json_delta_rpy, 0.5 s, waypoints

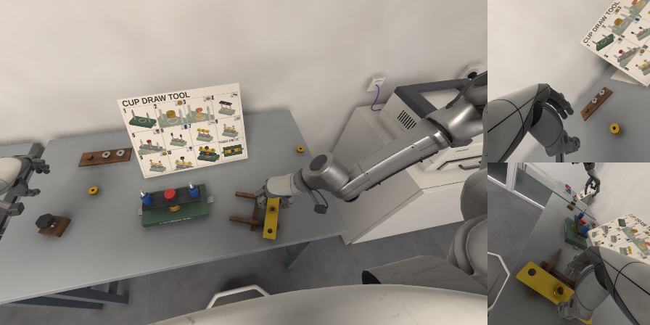R 405 -170 916, 0 0 -100, 38 93 0, 52, tips 13 17 134, 26 85 135, 7 85 135, -11 43 71. L 554 498 1042, 32 18 -93, -94 13 -30, 44, tips 14 -21 134, 25 -80 135, 7 -81 135, -11 -44 71. Base. Camera 127 -13 1555, 59 -12 -80, -20 -98 0

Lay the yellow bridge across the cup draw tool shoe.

{"right": {"position": {"x": -0.4, "y": -0.2, "z": -33.6}, "rotation": {"roll": -0.1, "pitch": 0.2, "yaw": 0.5}, "thumb": {"thumb_x": -0.4, "thumb_y": 0.4, "thumb_z": 0.0}, "index": {"index_x": 0.0, "index_y": 0.1, "index_z": 0.0}, "ring": {"ring_x": 0.0, "ring_y": 0.2, "ring_z": -0.2}}, "left": {"position": {"x": 0.0, "y": -0.2, "z": 0.0}, "rotation": {"roll": 0.1, "pitch": 0.0, "yaw": -0.1}, "thumb": {"thumb_x": 0.3, "thumb_y": 0.0, "thumb_z": 0.0}, "ring": {"ring_x": 0.0, "ring_y": -0.1, "ring_z": 0.0}}, "base": {"forward": -0.2, "left": -0.2, "turn_left": 0.0}}
